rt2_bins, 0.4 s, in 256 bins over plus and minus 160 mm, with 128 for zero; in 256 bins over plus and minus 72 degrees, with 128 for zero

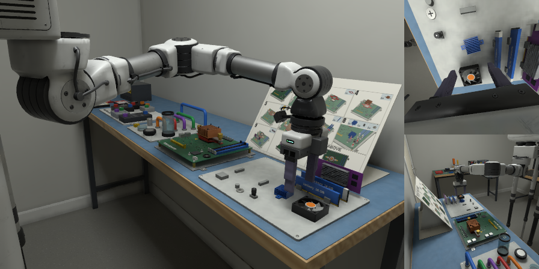R 681 -230 58, 0 0 -100, 100 9 0, 72. Base. Camera 147 -606 353, 55 79 -29, 82 -57 1

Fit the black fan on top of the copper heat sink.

0 123 102 117 128 128 128 88 128 128 128
